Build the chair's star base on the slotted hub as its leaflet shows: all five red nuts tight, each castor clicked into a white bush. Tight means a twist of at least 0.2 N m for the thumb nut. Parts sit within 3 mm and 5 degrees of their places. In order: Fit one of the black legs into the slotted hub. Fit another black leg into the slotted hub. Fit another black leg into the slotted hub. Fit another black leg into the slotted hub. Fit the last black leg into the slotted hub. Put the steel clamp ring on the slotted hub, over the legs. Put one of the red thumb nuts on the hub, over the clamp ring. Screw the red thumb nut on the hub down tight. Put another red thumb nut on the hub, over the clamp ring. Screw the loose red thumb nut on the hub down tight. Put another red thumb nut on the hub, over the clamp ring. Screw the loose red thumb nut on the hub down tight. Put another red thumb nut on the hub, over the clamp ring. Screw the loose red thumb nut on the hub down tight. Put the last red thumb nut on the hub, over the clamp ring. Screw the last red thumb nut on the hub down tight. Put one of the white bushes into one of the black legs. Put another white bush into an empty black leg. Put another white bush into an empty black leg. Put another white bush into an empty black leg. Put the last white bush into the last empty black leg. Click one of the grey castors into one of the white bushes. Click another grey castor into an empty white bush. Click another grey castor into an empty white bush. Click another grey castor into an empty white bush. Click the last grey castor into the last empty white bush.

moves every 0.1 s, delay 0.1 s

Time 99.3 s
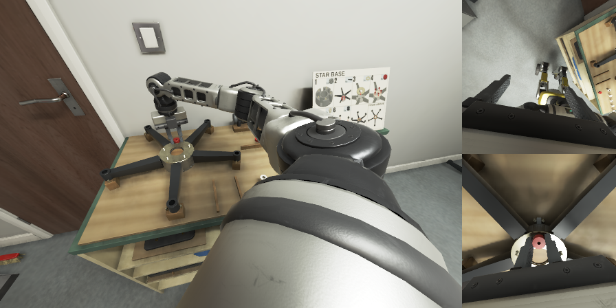C541 R450597372500600500595500532024e519548349 L419497209500600500550500587110e439477149 E440542

R500501500500556500500
R500501500500556500500
R500501500500556500500
R500501500500556500500
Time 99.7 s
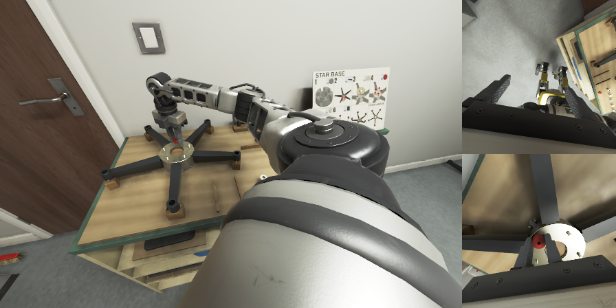C541 R450597372500600500581500441024e518550349 L419497209500600500550500587110e439477149 E440542

R500501500500553500500
R500501500500533500500e500497501
R500501500500508500511
R500501500500477500500
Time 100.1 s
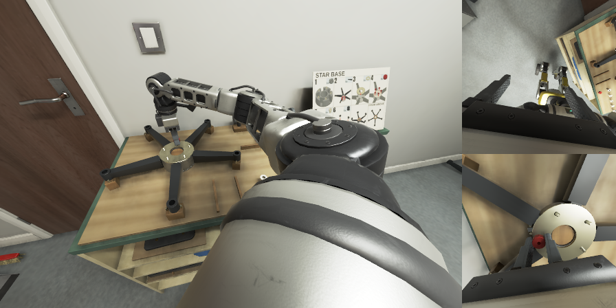C541 R450597372500600500534500406029e518549349 L419497209500600500550500587110e439477149 E440542

R500501500500453500500
R499500500500443500500
R499500501500441500500
R500500500500440500500
